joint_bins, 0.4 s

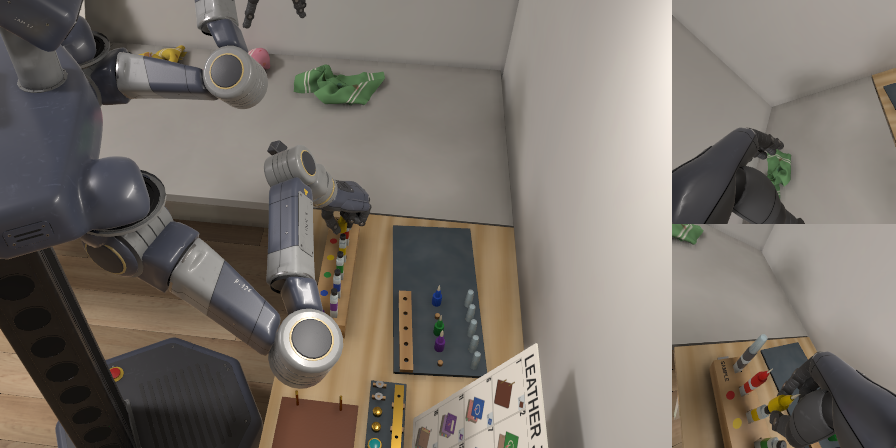R joints 47 71 -84 118 44 -84 57, 461 -123 141, 0 0 -100, 99 16 0, 5, tips 16 33 123, 16 60 125, 7 45 63, -10 43 56, -22 42 51. L joints -32 100 49 98 -70 -113 -56, 478 263 381, 0 0 -100, -100 0 0, 96, tips 15 12 123, 21 -106 124, 4 -106 125, -13 -107 122, -28 -104 102. Torso joints 509. Base. Camera 97 -908 1041, 28 63 -72, 91 -40 0

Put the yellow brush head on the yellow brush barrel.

131 123 122 128 122 132 127 0 128 128 128 128 128 128 128 128 128 128 128 128 128 128 128 128 128 128 128 128 128 128 255 128 128 128 128 128 128 128 128 128 128 128 128 128 128 128 128 128 128 128
